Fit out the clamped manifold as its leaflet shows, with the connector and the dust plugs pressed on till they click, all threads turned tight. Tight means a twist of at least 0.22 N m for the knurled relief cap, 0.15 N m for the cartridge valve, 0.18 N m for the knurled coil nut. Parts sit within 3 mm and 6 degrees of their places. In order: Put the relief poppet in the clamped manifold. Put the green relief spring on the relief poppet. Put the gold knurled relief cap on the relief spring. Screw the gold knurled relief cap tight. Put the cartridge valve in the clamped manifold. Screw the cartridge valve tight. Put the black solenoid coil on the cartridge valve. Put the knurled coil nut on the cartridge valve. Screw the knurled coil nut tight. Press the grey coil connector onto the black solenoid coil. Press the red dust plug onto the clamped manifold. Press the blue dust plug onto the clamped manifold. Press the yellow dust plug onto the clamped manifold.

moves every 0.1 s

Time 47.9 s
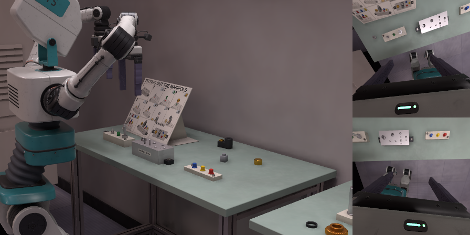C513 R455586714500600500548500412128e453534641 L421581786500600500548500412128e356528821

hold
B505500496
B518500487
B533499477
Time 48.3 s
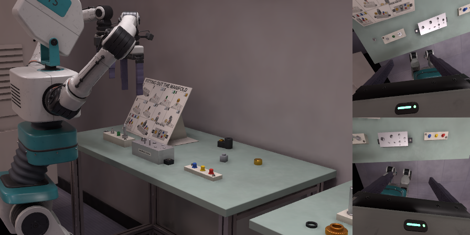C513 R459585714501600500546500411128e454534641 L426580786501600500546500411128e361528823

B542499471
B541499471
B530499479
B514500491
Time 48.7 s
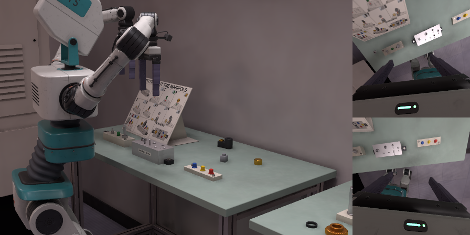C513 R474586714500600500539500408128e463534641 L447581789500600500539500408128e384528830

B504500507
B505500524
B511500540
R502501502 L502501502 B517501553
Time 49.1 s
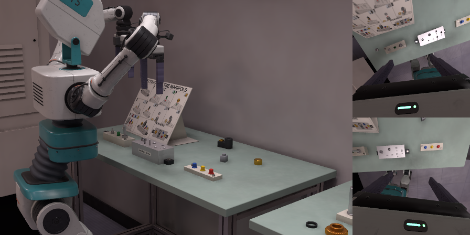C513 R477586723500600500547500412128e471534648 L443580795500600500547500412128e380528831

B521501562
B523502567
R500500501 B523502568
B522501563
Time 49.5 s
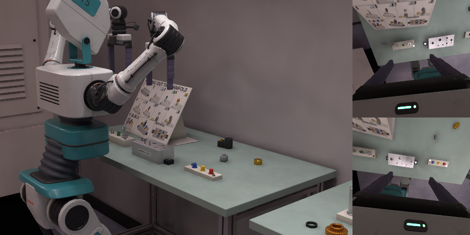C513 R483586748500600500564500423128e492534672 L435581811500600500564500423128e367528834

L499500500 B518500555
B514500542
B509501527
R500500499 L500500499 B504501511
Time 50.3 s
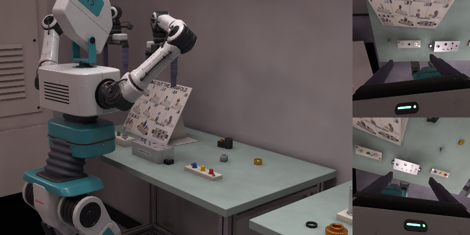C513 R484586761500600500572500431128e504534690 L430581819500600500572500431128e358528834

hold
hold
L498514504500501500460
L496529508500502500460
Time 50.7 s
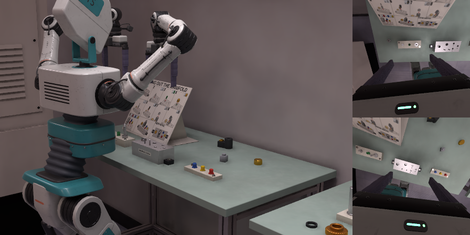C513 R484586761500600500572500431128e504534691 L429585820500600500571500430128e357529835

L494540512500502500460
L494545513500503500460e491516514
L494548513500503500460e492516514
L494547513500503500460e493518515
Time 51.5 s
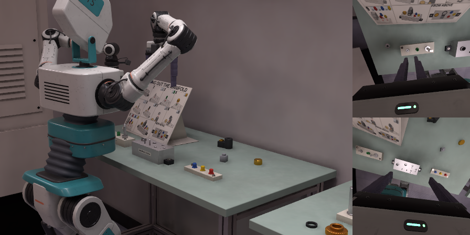C513 R484586761500600500572500431128e504534691 L424625832500600500565500424022e352544848

L494547513500503499500
L495545511e498527514
L496538507501501500500e501524512
L498528504501501500500
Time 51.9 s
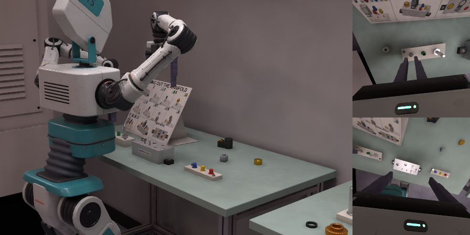C513 R484586762500600500572500431128e504534691 L422643836500600500563500422022e352555854

L500517501
L500508500
L500503500
L500501500
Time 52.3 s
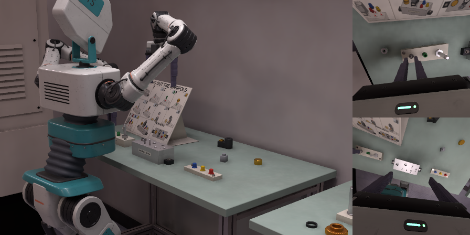C513 R484586761500600500572500431128e504534691 L422647836500600500562500422022e353557855

hold
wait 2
L501506500
L501512500e503509504
L501513501e502512505
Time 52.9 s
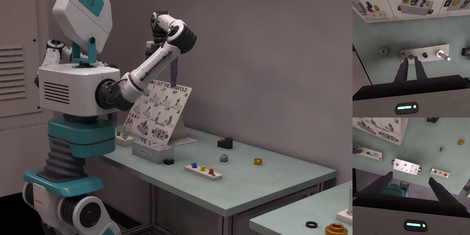C513 R484586761500600500572500431128e504534691 L422650836500600500562500422022e354559855

L500510501e501511504
L500505500
hold
hold
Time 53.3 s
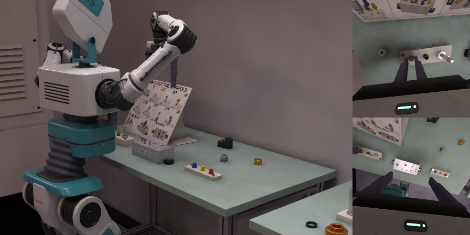C513 R484586761500600500572500431128e504534691 L422652836500600500562500422022e354561857

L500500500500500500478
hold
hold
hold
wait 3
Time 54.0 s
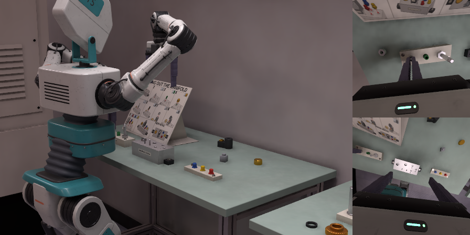C513 R484586761500600500572500431128e504534691 L422652836500600500562500422006e354561857

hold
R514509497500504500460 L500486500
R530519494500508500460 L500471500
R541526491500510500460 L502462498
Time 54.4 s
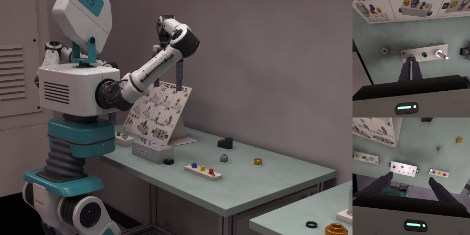C513 R492591760500600500566500425120e506537688 L423644836500600500563500422008e352560856

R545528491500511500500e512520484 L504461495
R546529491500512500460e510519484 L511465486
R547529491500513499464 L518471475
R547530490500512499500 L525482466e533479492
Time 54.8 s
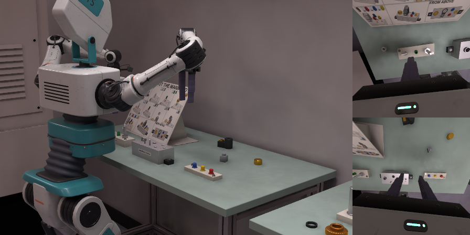C513 R513604755499600500551500414052e511547682 L428630828500600501562500422000e356552853

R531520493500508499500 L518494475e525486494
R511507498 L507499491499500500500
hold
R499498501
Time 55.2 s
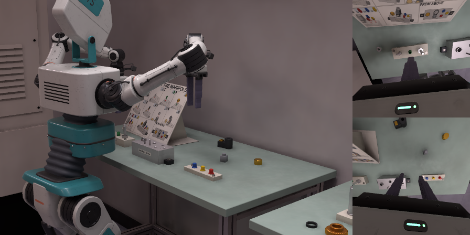C513 R518607754500600500547500412052e513550680 L431629824500600500563500422000e363549851

hold
hold
hold
L497504504495484495534
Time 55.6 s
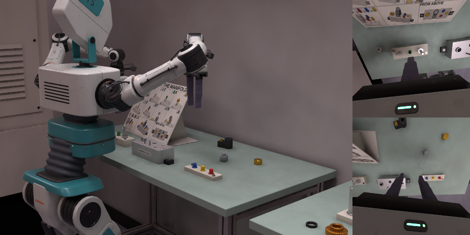C513 R518607754500600500547500412052e513550680 L431629824501600499564499424000e363549851

L494509508489468489500
L491511511484458487500
L490512512480453488500e437534500
L490511512475452489500e437539493
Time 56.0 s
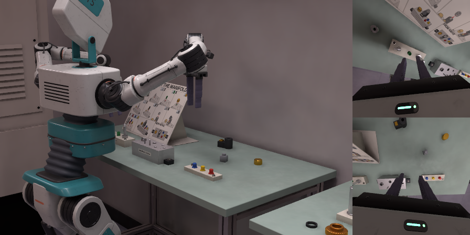C513 R518607754500600500547500412052e513550680 L428634829525595481594471482034e340561854

L490510512472454491500e441545488
L489511512468456494500e450549484
L489511512465458497500
L489511513463461499500
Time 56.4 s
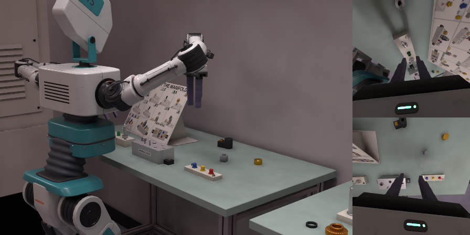C513 R518607754500600500547500412052e513550680 L423639834551577462578476557034e317580847

L490512512464466500500
L493518509474478500500
L497522505487490500500
L499517501496497500500
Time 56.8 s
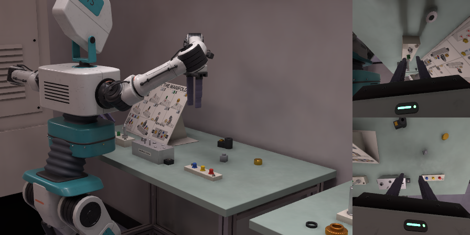C513 R518607754500600500547500412052e513550680 L421647837563564455558500581034e310587842

L500509500
hold
L500502500
hold
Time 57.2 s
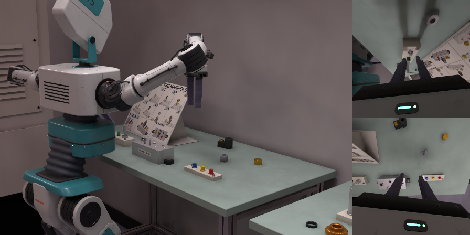C513 R518607754500600500547500412052e513550680 L420648837563564455558500581034e310587842

hold
hold
L499502501500499501480
L498504503500498501500
L499506502
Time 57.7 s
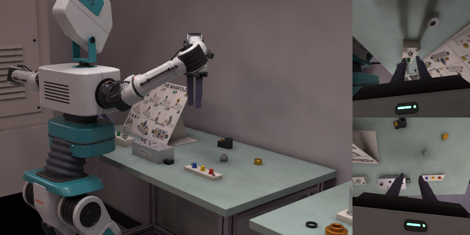C513 R518607754500600500547500412052e513550680 L420649838563564456557500582034e310587842

L500508501
L500508500
L499508500
L500507500
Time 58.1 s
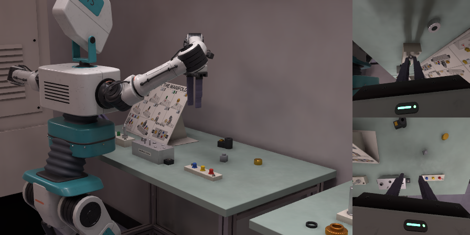C513 R518607754500600500547500412052e513550680 L420653838563565456557500582014e310587842

L500506500
L500504500
L500503500
hold
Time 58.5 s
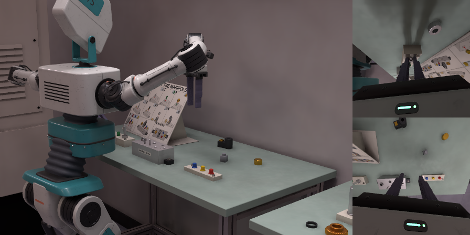C513 R518607754500600500547500412052e513550680 L420655838563565456557500582014e311587843

hold
L500500501500500500486
hold
L500500500
hold
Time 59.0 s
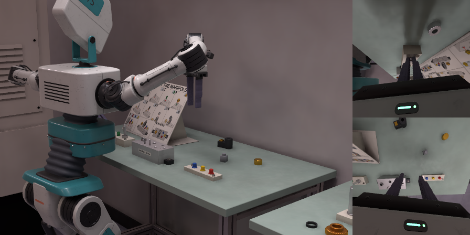C513 R518607754500600500547500412052e513550680 L420655838563565456557500582007e311587843

hold
hold
hold
hold
L500486500503502498500
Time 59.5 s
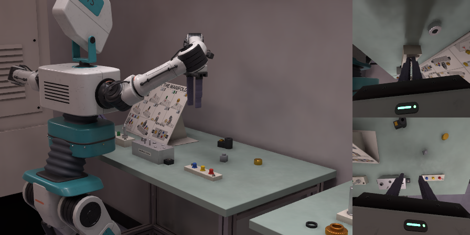C513 R518607754500600500547500412052e513550680 L420655838563565456557500582007e311587843

L500473500508507495500
L500478499519517489500
L501489499530527484500
L501496499535532482500
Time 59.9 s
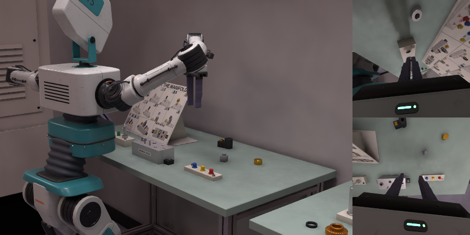C513 R518607754500600500547500412052e513550680 L420646838563566459572469562007e308588841

L501498499536533482500
L501498499536534482500
L500498499536534483500
L500498500536534484500
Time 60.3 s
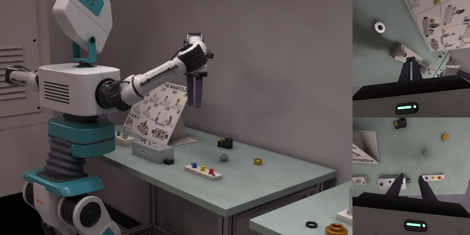C513 R518607754500600500547500412052e513550680 L420645838562570465573432495007e307588840

L501498499536535484500
L501498499535536485500
L500499500535536486500
L500499500536536487500
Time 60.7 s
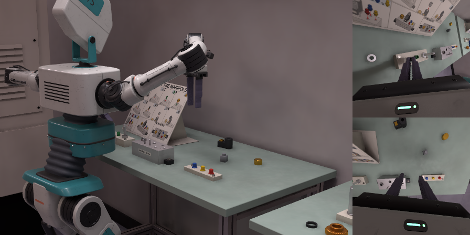C513 R518607754500600500547500412052e513550680 L421645837561573470535440428007e307588839

L501498499536536487500
L501498499535537488500
L501501499533535489500
L500510499525526492500
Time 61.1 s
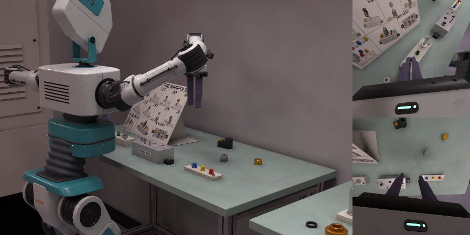C513 R518607754500600500547500412052e513550680 L421644837561576475479485403007e307588839

L500517500515516495500
L500514500507507498500
L500508500
L500503500500500500500
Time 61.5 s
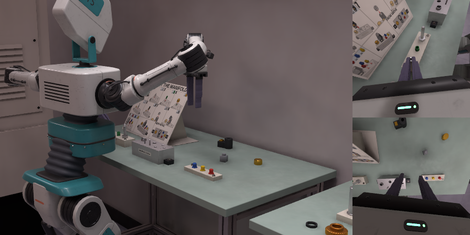C513 R518607754500600500547500412052e513550680 L421650837561576477465500406007e307588839

L500502500
hold
hold
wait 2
L500501499
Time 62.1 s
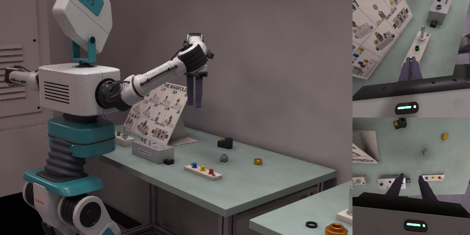C513 R518607754500600500547500412052e513550680 L421650837561576477465500406007e307588839

L500503499
L500504499
L500505500
L499505500
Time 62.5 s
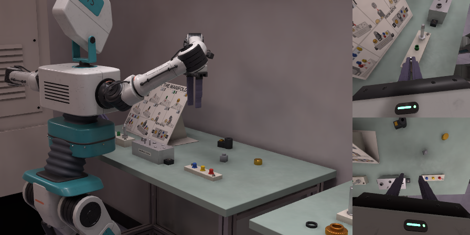C513 R518607754500600500547500412052e513550680 L421652837561576477465500406007e307588840

L499505500
L500504500
hold
L500501500
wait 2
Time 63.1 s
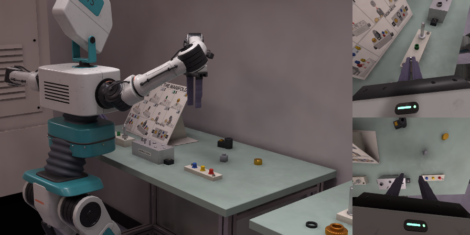C513 R518607754500600500547500412052e513550680 L421653837561576477465500406007e307588840

L500501500500500500515
hold
hold
hold
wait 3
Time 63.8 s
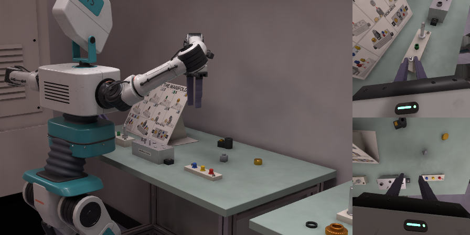C513 R518607754500600500547500412052e513550680 L421654837561576477465500406022e307588840

hold
L501486500499497505500
L501475499497492512500
L502478499496484520500
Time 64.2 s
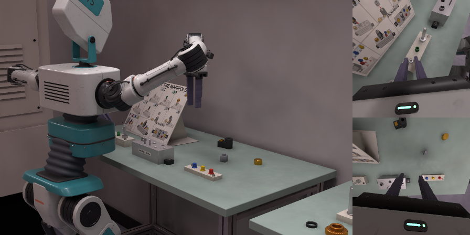C513 R518607754500600500547500412052e513550680 L421647836553582480474494404022e309587842

L503487500496477526500e545472531
L503490500498473530500e559461534
L502489500501468533500e574452529
L503492498503467531500e578454520
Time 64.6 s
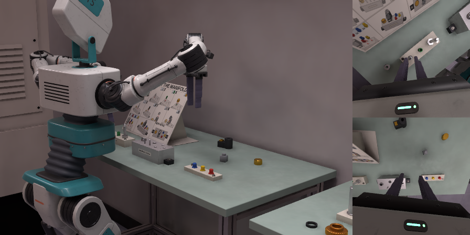C513 R518607754500600500547500412052e513550680 L422642836516599495521492402022e334571855

L502504499504475522500
L501514499503485513500
L500513500
R500500500 L500507500
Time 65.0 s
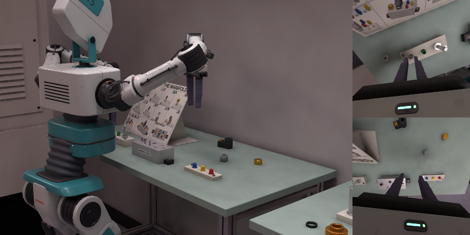C513 R518607754500600500547500412052e513550680 L423646836500600500540501408022e353564857

hold
hold
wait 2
L500501500
hold
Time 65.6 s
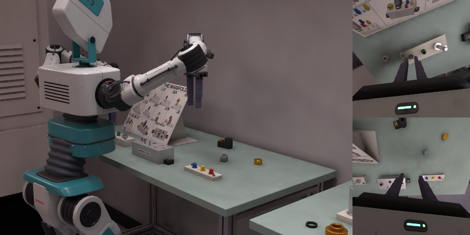C513 R518607754500600500547500412052e513550680 L423647836500600500539500408022e352564857

L500500500
hold
L500501500
L500507500
L499512500
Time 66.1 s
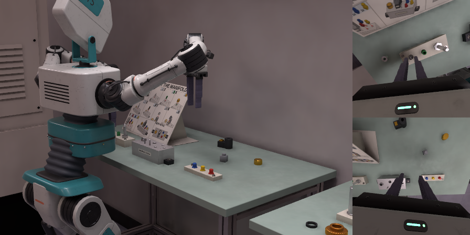C513 R518607754500600500547500412052e513550680 L423649836500600500539500408022e352565858

L499512500
L499509501
L500505500
hold
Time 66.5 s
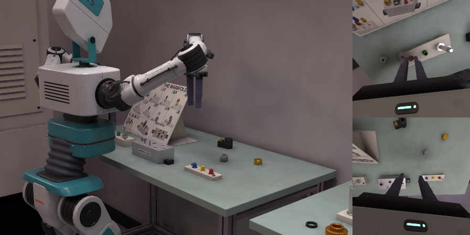C513 R518607754500600500547500412052e513550680 L422652836500600500539500408022e353566858

hold
L500500500500500500478
hold
hold
hold
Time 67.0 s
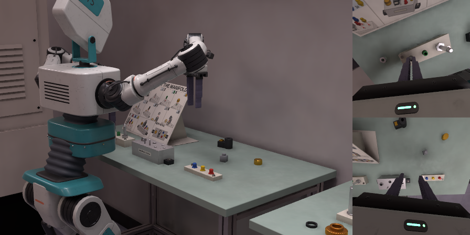C513 R518607754500600500547500412052e513550680 L423652836500600500539500408007e353566858

hold
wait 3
L500485500
L500470500e495487495
L501462499e496483494
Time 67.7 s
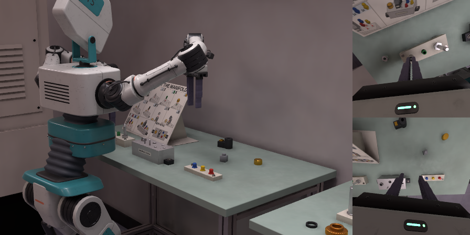C513 R518607754500600500547500412052e513550680 L423646836500600500540500408007e352564857

L504461495e501483494
L511465486e512482495
L518472475e524481495
L525482466e535480494
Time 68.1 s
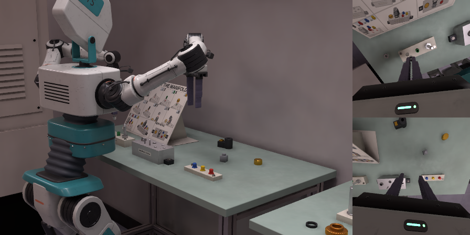C513 R518607754500600500547500412052e513550680 L427631830500600501540500408007e356556855

L529491461e542482492
L530496459e544485489
L530497459e544487486
L530496459e544489484
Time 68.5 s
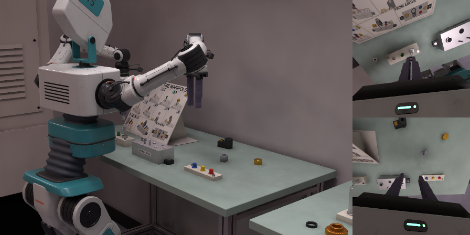C513 R518607754500600500547500412052e513550680 L439628812500600501540501408007e376549849

L530495458e543490481
L531496458e542492478
L531496459e540494476
L530497459e539496474
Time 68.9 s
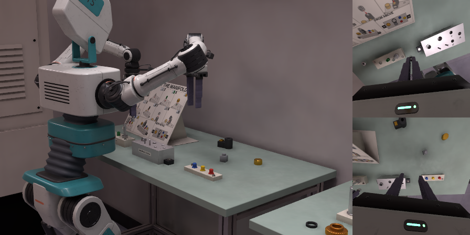C513 R518607754500600500547500412052e513550680 L453626794500600501539501408007e395545839

L529501460e537499473
L525512467e532504476
L519524475e526509483
L510528487e518511492
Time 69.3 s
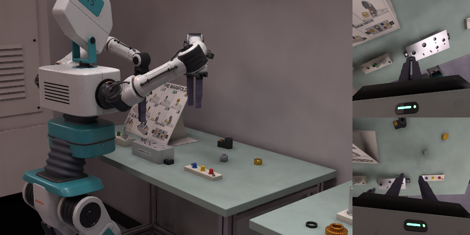C513 R518607754500600500547500412052e513550680 L463631779499600501540501408007e409546828

L503526495e510510499
L500517500e504507501
L500508501e501503501
L500503501
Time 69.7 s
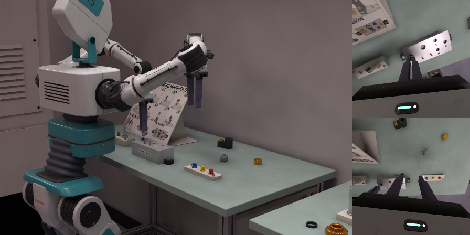C513 R518607754500600500547500412052e513550680 L464639778500600500539500408007e412549828

L500502500
hold
hold
hold
L500502500
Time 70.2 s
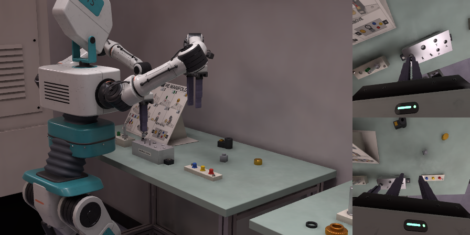C513 R518607754500600500547500412052e513550680 L464639778500600500539500408007e412549828

L500504500
L499508500
L499510500
L500511500
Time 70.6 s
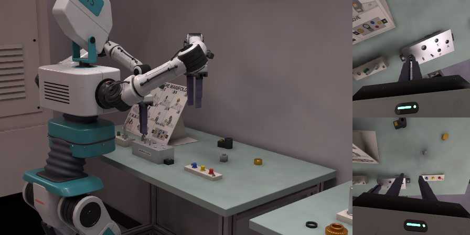C513 R518607754500600500547500412052e513550680 L464642778500600500540500408007e413551828

L500511500
L500511500
L500510500
L500506500
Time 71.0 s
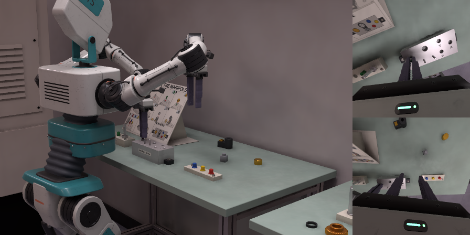C513 R518607754500600500547500412052e513550680 L464647778500600500539500408007e415553828

L500502500
hold
hold
L500500500500499500510
hold
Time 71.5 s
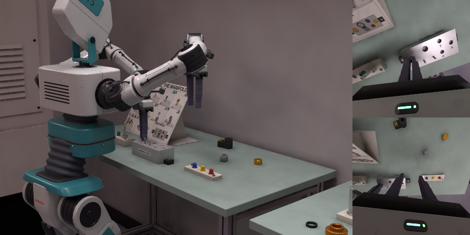C513 R518607754500600500547500412052e513550680 L464648778500600500540500408007e415553828

hold
hold
hold
hold
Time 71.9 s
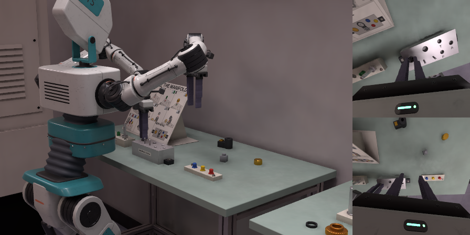C513 R518607754500600500547500412052e513550680 L464648778500600500540500408017e415553828

hold
hold
L496486506500500500515
L491473514500498500500e481485510
L481475526499496500500e470485518
